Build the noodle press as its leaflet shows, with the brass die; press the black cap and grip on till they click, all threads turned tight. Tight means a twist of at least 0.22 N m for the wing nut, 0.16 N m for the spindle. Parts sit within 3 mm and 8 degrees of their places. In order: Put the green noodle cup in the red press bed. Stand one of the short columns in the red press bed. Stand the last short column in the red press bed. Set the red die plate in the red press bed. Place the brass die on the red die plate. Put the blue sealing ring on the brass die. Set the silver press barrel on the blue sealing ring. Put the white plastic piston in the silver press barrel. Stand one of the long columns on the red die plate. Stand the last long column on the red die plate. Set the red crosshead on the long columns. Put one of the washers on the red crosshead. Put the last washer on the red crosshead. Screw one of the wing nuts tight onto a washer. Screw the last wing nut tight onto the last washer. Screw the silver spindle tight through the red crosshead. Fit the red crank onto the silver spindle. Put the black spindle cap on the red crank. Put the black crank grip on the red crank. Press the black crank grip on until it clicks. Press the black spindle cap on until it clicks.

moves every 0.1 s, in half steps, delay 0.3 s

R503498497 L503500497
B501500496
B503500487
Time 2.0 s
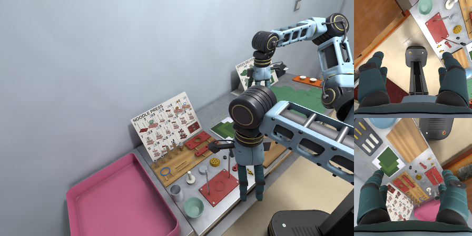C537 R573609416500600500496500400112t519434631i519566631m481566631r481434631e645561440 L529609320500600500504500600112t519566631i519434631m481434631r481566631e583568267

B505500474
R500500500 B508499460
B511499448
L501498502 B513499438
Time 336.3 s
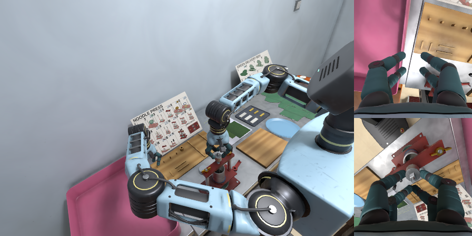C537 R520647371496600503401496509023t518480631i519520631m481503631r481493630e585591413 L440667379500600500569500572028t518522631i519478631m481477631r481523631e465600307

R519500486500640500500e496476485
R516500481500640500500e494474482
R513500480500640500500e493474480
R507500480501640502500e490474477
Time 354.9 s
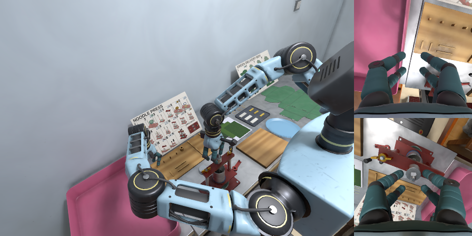C537 R515648369500600500465500406036t518474631i519526631m481525631r481475630e584564387 L440667379500600500569500572028t518522631i519478631m481477631r481523631e465600307

R512500476498358501500
R516498481498358501500
R518498484498358501500
R520500487500358500500e502524529
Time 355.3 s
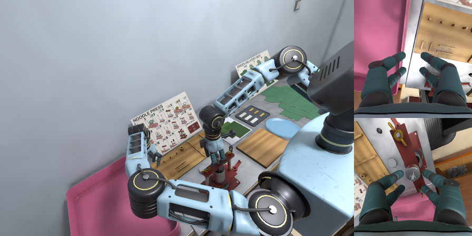C537 R515649365500600500544500410036t518474631i519526631m481525631r481474631e582569393 L440667379500600500569500572028t518522631i519478631m481477631r481523631e465600307

R523500490500360500500
R525500494500360500500
R526498498500360500500
R526498505500358500500
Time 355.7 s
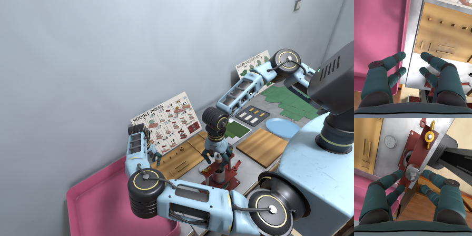C537 R518649363500600500596500471036t518474631i519526631m481525631r481474631e583573399 L440667379500600500569500572028t518522631i519478631m481477631r481523631e465600307

R524498509500358500500
R521500512500358500500
R518500517500358500500
R514500519500358500500e510530527
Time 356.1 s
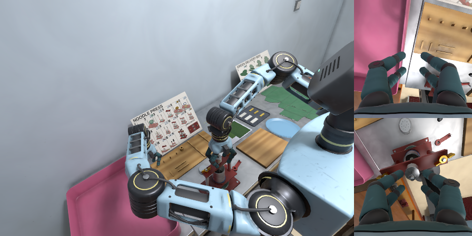C537 R522648363500600500586500550036t518474631i519526631m481525631r481474631e584578405 L440667379500600500569500572028t518522631i519478631m481477631r481523631e465600307

R510498520500358500500e508530524
R506500521500358500500e506530521
R501498522500358500500e502532519
R496500521500358500500e499534516
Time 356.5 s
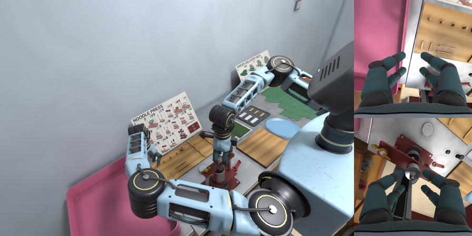C537 R524648366500600500522500598036t518474631i519526631m481525631r481474631e586583410 L440667379500600500569500572028t518522631i519478631m481477631r481523631e465600307

R493500520500358500500e496532511
R489500516500358500500e491528504
R485498514500358500500
R483498508500358500500
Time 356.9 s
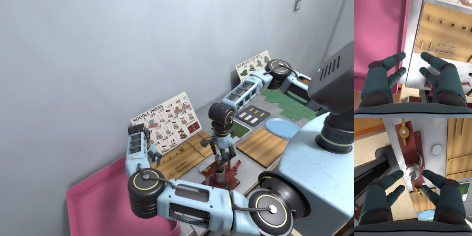C537 R523648370500600500444500583036t518474631i519526631m481525631r481474631e586588413 L440667379500600500569500572028t518522631i519478631m481477631r481523631e465600307

R482500506500358500500
R484500502500382500500t501506500i500494500m500496501r500506500
R490500500500424500500
R497500500500464500500t500506500i500494500m500495500r500506500
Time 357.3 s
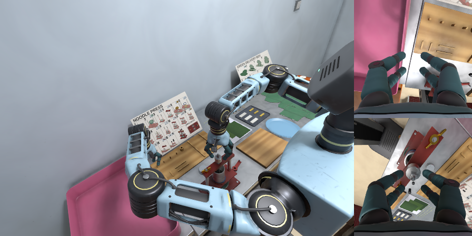C537 R520648372500600500401500515036t518474631i519526631m481525631r481474631e585593413 L440667379500600500569500572028t518522631i519478631m481477631r481523631e465600307

Rt500501499i500498499m500498499r500502499
Rt500511496i500483494m500483494r500516494
Rt500521491i500468485m500470486r500530486
Rt500525488i500462478m500466480r500534480
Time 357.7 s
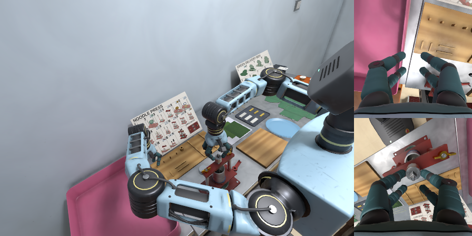C537 R518649372501600500402501482027t519479631i519522632m481521631r481480631e583595412 L440667379500600500569500572028t518522631i519478631m481477631r481523631e465600307

Rt500523489i500464480m500479487r500521487
R504498499501508502500t500520492i500469485m500486493r500514493
R512498499501548502500t500518494i500472488m500489495r500511495
R519498498500596500500t500517494i500474489m500491496r500509496e510484503
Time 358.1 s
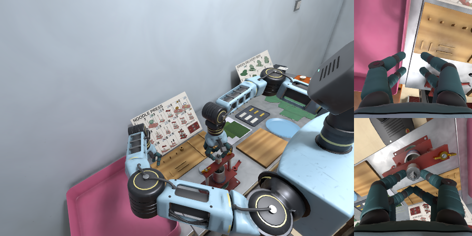C537 R518649372501600500402501482023t519481630i519520631m481505625r481495625e583595412 L440667379500600500569500572028t518522631i519478631m481477631r481523631e465600307

R524498495500632500500t500516494i500476490m500492496r500508496e515474504
R526498491500648500500t500514496i500478492m500495498r500505498
R525498486500652500500t500512496i500481493m500497499r500503499
R520498483500654500500t500511497i500482494m500499500r500501500
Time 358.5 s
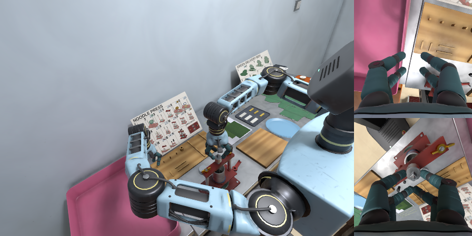C537 R520649372500600500403500524023t519481630i519521631m481506626r481495626e585592413 L440667379500600500569500572028t518522631i519478631m481477631r481523631e465600307

R516498481500654500500t500509497i500485495m500501500r500499500
R510500477500654500500t500508498i500487496m500502501r500498501e499470486
R508500477500654500500t500507498i500489497m500504501r500496501e497466480
R502500476500654500500t500507498
